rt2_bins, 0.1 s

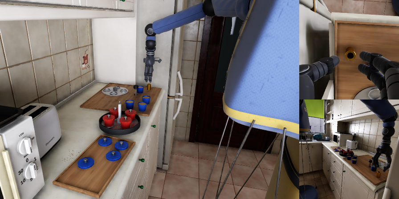R 756 -697 998, 0 0 -100, -19 98 0, 42, tips 0 -33 177, 15 32 178, -15 31 178. Base. Camera 155 759 1462, 35 -86 -38, -92 -39 4

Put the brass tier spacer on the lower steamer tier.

0 128 128 122 128 128 128 185 128 128 128 128 128 128 128 128 128 128 128 128
